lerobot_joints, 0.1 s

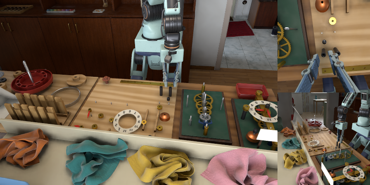R joints -33 22 -15 122 9 37 2, 407 135 93, 0 0 -100, 18 -98 0, 29. Torso joints 313. Base. Camera 1243 196 681, -77 -20 -61, -21 98 -6
{"j1.pos": -32.9, "j2.pos": 21.7, "j3.pos": -15.1, "j4.pos": 121.8, "j5.pos": 8.9, "j6.pos": 37.5, "j7.pos": 1.6, "grip.pos": 21, "t1.pos": 312.7, "forward.pos": 0.0, "left.pos": 0.0, "turn_left.pos": 0.0}

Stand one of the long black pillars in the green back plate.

{"j1.pos": -32.8, "j2.pos": 22.2, "j3.pos": -15.0, "j4.pos": 121.7, "j5.pos": 9.0, "j6.pos": 37.2, "j7.pos": 1.5, "grip.pos": 21, "t1.pos": 312.6, "forward.pos": 0.1, "left.pos": -0.1, "turn_left.pos": 0.0}
